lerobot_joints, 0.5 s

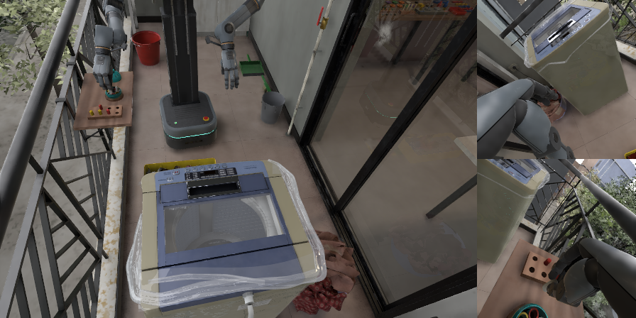R joints -3 29 -1 100 10 -58 29, 544 -429 921, 7 -2 -100, 94 -34 8, 4, tips 17 36 123, 24 57 124, 6 56 124, -13 42 57. L joints 53 49 -79 97 26 -57 81, 620 116 946, 0 0 -100, -100 0 0, 96, tips 17 13 122, 29 -106 123, 6 -107 125, -18 -107 121. Torso joints 796. Base. Camera 1742 -236 1770, -58 25 -77, 29 95 9
{"right_j1.pos": -3.4, "right_j2.pos": 28.6, "right_j3.pos": -1.0, "right_j4.pos": 100.1, "right_j5.pos": 10.1, "right_j6.pos": -57.7, "right_j7.pos": 29.1, "right_grip.pos": 5, "right_thumb_x.pos": 16.7, "right_thumb_y.pos": 35.6, "right_thumb_z.pos": 123.3, "right_index_x.pos": 24.4, "right_index_y.pos": 56.7, "right_index_z.pos": 124.3, "right_middle_x.pos": 5.6, "right_middle_y.pos": 56.2, "right_middle_z.pos": 124.4, "right_ring_x.pos": -13.5, "right_ring_y.pos": 41.8, "right_ring_z.pos": 56.8, "left_j1.pos": 52.6, "left_j2.pos": 49.0, "left_j3.pos": -79.2, "left_j4.pos": 97.4, "left_j5.pos": 26.1, "left_j6.pos": -56.9, "left_j7.pos": 81.0, "left_grip.pos": 100, "left_thumb_x.pos": 16.9, "left_thumb_y.pos": 12.6, "left_thumb_z.pos": 122.0, "left_index_x.pos": 29.1, "left_index_y.pos": -106.0, "left_index_z.pos": 123.5, "left_middle_x.pos": 5.6, "left_middle_y.pos": -106.9, "left_middle_z.pos": 124.6, "left_ring_x.pos": -18.0, "left_ring_y.pos": -107.0, "left_ring_z.pos": 121.0, "t1.pos": 795.8, "forward.pos": 0.0, "left.pos": 0.0, "turn_left.pos": 0.0}

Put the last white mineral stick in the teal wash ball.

{"right_j1.pos": -12.2, "right_j2.pos": 27.9, "right_j3.pos": 1.2, "right_j4.pos": 104.2, "right_j5.pos": 10.1, "right_j6.pos": -53.6, "right_j7.pos": 27.8, "right_grip.pos": 0, "right_thumb_x.pos": 17.8, "right_thumb_y.pos": 47.8, "right_thumb_z.pos": 119.3, "right_index_x.pos": 23.4, "right_index_y.pos": 49.9, "right_index_z.pos": 121.7, "right_middle_x.pos": 5.6, "right_middle_y.pos": 50.1, "right_middle_z.pos": 121.6, "right_ring_x.pos": -13.3, "right_ring_y.pos": 42.0, "right_ring_z.pos": 56.3, "left_j1.pos": 52.6, "left_j2.pos": 49.0, "left_j3.pos": -79.2, "left_j4.pos": 97.4, "left_j5.pos": 26.0, "left_j6.pos": -56.9, "left_j7.pos": 81.0, "left_grip.pos": 100, "left_thumb_x.pos": 16.9, "left_thumb_y.pos": 12.6, "left_thumb_z.pos": 122.0, "left_index_x.pos": 29.1, "left_index_y.pos": -106.0, "left_index_z.pos": 123.5, "left_middle_x.pos": 5.6, "left_middle_y.pos": -106.9, "left_middle_z.pos": 124.6, "left_ring_x.pos": -18.0, "left_ring_y.pos": -107.0, "left_ring_z.pos": 121.0, "t1.pos": 795.8, "forward.pos": 0.0, "left.pos": 0.0, "turn_left.pos": 0.0}
